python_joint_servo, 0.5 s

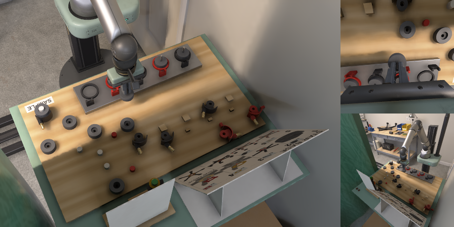R joints 25 27 23 100 -12 56 3, 550 -66 899, 0 0 -100, -1 -100 0, 6. Torso joints 422. Camera 1214 -358 1988, -41 30 -86, 49 87 7
arm.servo_j([0.443, 0.476, 0.407, 1.739, -0.217, 0.970, 0.055])
arm.gripper.move(0.006)
torso.move(0.422)

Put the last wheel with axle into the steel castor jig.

arm.servo_j([0.667, 0.346, 0.390, 1.956, -0.166, 0.875, -0.182])
arm.gripper.move(0.000)
